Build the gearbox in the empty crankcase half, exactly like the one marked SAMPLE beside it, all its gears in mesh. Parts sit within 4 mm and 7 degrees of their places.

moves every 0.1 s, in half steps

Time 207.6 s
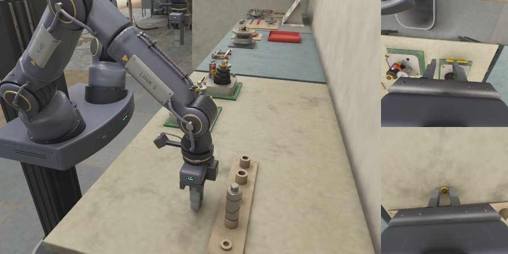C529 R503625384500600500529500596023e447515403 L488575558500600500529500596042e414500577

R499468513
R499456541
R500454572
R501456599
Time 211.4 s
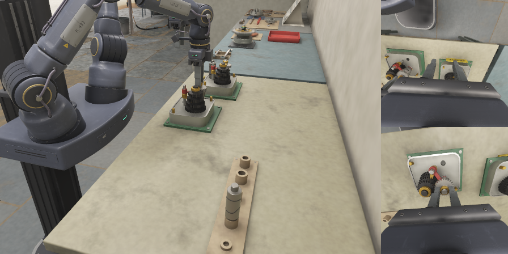C529 R507595503501600500529500596023e445510462 L488575558500600500529500596042e414500577

hold
R496500498500500500512
hold
hold
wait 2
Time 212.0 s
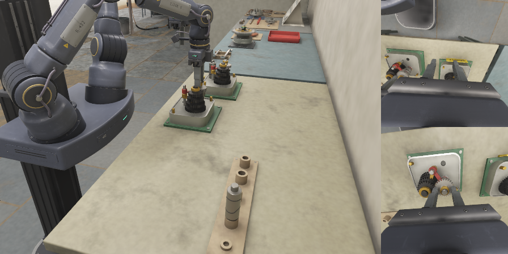C529 R507596503501600500529500596034e445510462 L488575558500600500529500596042e414500577

R499500497
hold
hold
hold
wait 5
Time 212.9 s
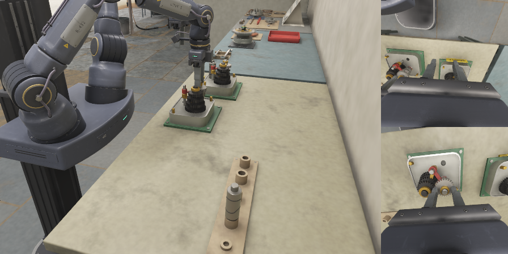C529 R507596503501600500529500596035e445510462 L488575558500600500529500596042e414500577

R497480497
R498466490
R501466459
R507478422
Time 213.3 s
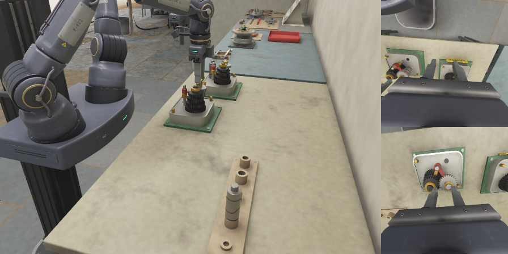C529 R507591500501600500529500596035e443508460 L488575558500600500529500596042e414500577

R509486392500498500500
R510492381
R510496381500498500500
R511496380499498502500e494486445
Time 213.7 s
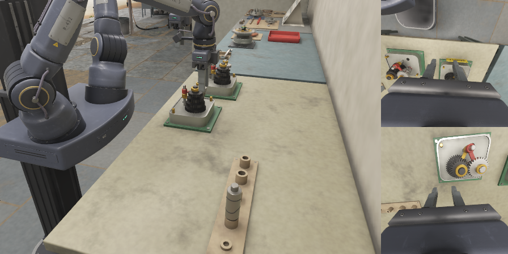C529 R510589474501600500527500596035e442503447 L488575558500600500529500596042e414500577

R511494380499496502500e494490449
R510494375
R510496377
R511496380498498499500
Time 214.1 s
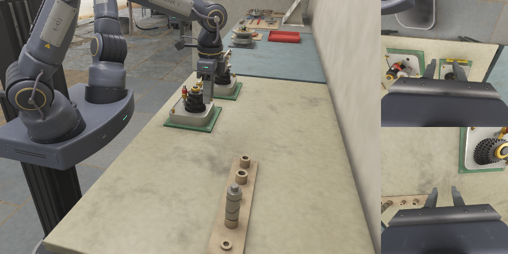C529 R513588449500600500526500597035e441502435 L488575558500600500529500596042e414500577

R510496381
R511494378500498500500
R511494378500498500500
R511496380
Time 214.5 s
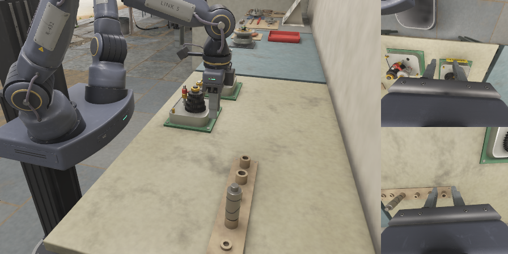C529 R515588428500600500524500597035e441503425 L488575558500600500529500596042e414500577

R510496377498498499500
R509496379501496498500
R509496379
R511496380500498500500
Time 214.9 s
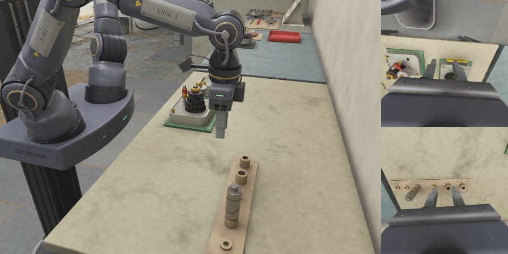C529 R517587403500600501522499597035e443506415 L488575558500600500529500596042e414500577

R510496381
R511496378498498499500
R510500381
R510508390
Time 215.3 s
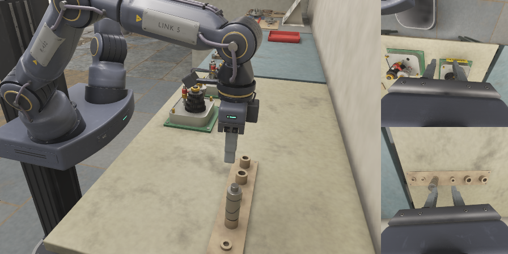C529 R520587376500600500521500598035e448514405 L488575558500600500529500596042e414500577

R505516421
R502522452
R500520480
R500514496
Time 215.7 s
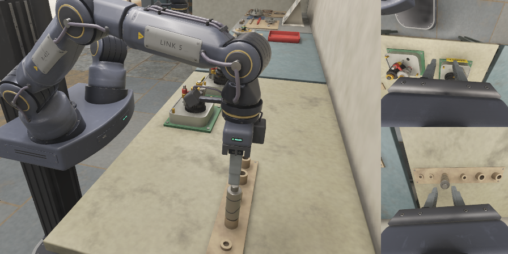C529 R521591366500600500521500598035e451521400 L488575558500600500529500596042e414500577

R500508500
R497504501
R497502501
hold
hold
